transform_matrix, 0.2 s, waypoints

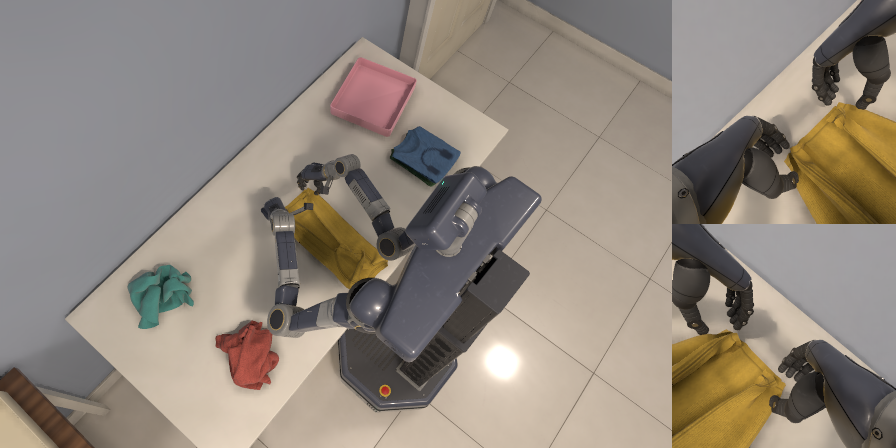R 576 -88 46, 0 14 -99, 97 25 4, 37, tips 15 21 124, 21 73 126, 4 73 125, -13 73 122, -28 75 109. L 579 53 46, -1 -14 -99, -94 33 -4, 37, tips 15 -21 124, 21 -72 126, 4 -73 126, -13 -73 121, -28 -75 109. Base. Camera -60 551 1747, 25 -32 -91, -75 -66 2
right matrix: -0.256 0.967 0.000 0.576 0.957 0.253 0.138 -0.088 0.134 0.035 -0.990 0.046; gripper: 0.037; thumb: 0.015 0.021 0.124; index: 0.021 0.073 0.126; middle: 0.004 0.073 0.125; ring: -0.013 0.073 0.122; little: -0.028 0.075 0.109
left matrix: -0.334 -0.943 -0.009 0.579 -0.933 0.332 -0.141 0.053 0.136 -0.038 -0.990 0.046; gripper: 0.037; thumb: 0.015 -0.021 0.124; index: 0.021 -0.072 0.126; middle: 0.004 -0.073 0.126; ring: -0.013 -0.073 0.121; little: -0.028 -0.075 0.109
base: 0.000 0.000 0.000

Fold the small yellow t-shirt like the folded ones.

right matrix: -0.264 0.965 -0.002 0.576 0.955 0.262 0.138 -0.087 0.133 0.034 -0.990 0.015; index: 0.022 0.073 0.126
left matrix: -0.343 -0.939 -0.013 0.580 -0.929 0.342 -0.141 0.051 0.137 -0.037 -0.990 0.016
base: 0.000 -0.001 0.000
